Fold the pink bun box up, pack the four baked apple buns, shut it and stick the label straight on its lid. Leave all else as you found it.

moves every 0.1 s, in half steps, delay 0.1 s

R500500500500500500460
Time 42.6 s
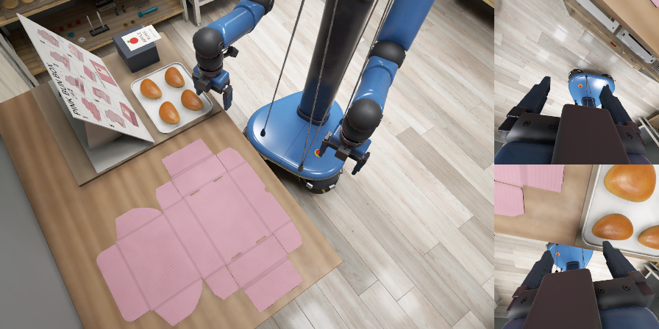C563 R478720420500600500416500554094e511683489 L570720367500600500416500554094e603685435

R518514505492502488460 L491496497499486503500
R545536513479508473460 L474492491500462507500
R561542519471512464500 L463490488501448512500
R567532520468514459500 L462488490502446513500
R565516519469516458460 L463488491503446512500
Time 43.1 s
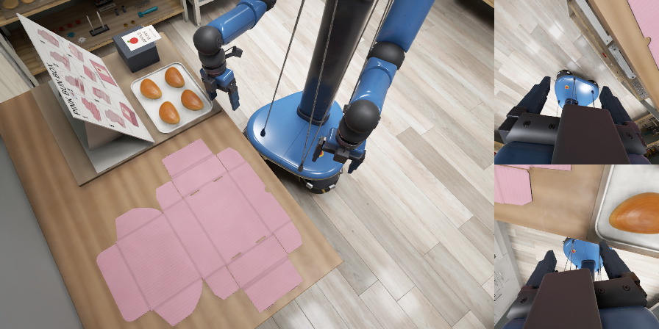C563 R488727423520597484422526557076e514687498 L564719364494600500404494527094e602684433

R563506515472518458471 L463490488506446513500
R561494512473520460500 L462490487506446513500
R557484510475522459500 L464490486508446512500
R551474512475522459500 L462490487509446513500
R545466513476524461500 L463488488511446512500
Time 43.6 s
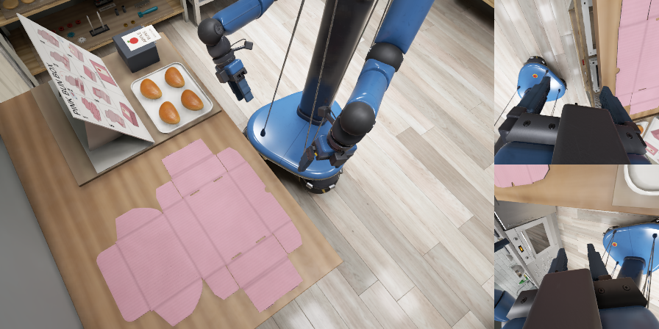C563 R504726426548575454451566557040e522690516 L553716361483599500405483475094e599682429

R539460512476524461500 L464488490512448511500
R534454511478524460500 L463490488513448513500
R528448513478526460500 L462490487513448513500
R522446514479526461500 L465490487515448512500
R512458511484518470500 L465490487518448512500
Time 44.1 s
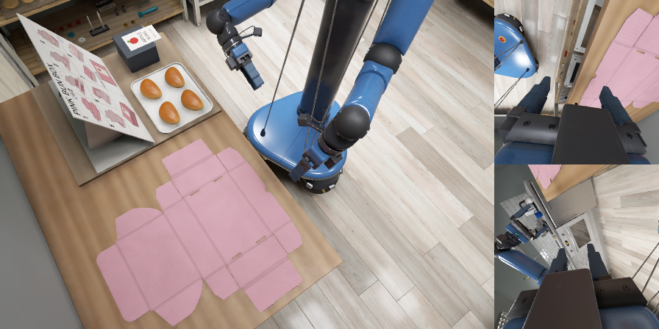C563 R513715430556545430490587548040e534690530 L544714358473596500428480434094e597679425

R505482504493508486500 L463490488518448512500
L463490488519450511500
R500500500 L465490487521450513500
L465490487522450512500
L465490487524450510500
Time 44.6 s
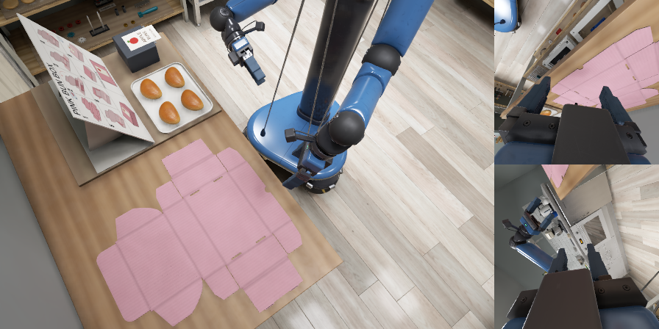C563 R515710431555532423506591542040e538689534 L533711354461592502475491404094e594677422

L474490491517464508500
hold
L498500501501496502500
hold
hold
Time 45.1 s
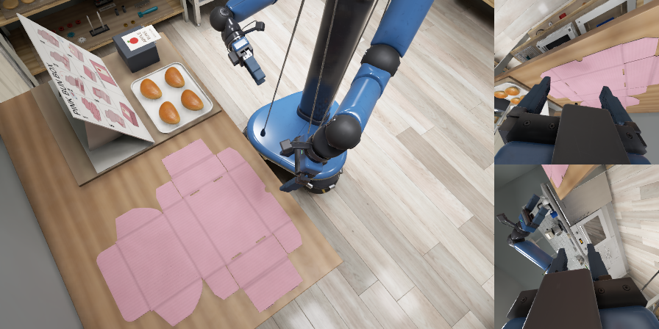C563 R515710431555532423506591542040e538689534 L529709353456590502496501400094e592675419

B500502499
B501507495
B502513489
B504520484
B505526479
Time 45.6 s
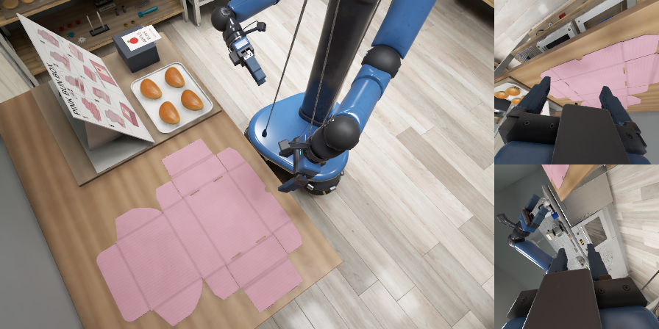C563 R515710430553532422507591542040e541689533 L528709352456590503494500400094e593675418

L504500495 B506533474
B507538470
B508543466
B509547462
B510552458
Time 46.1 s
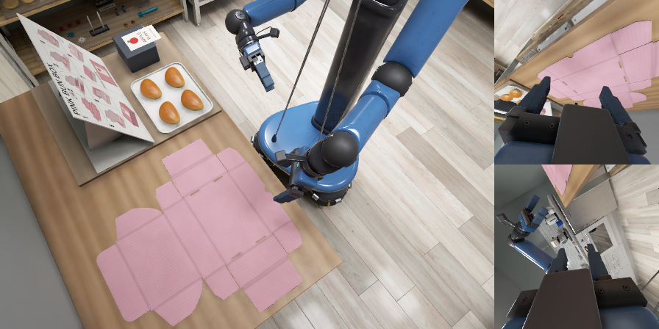C563 R522710424544532416511591541040e557689523 L525709344457590508483500401094e597675404

B511556455
B512559453
B512562451
B513564449
B513565447
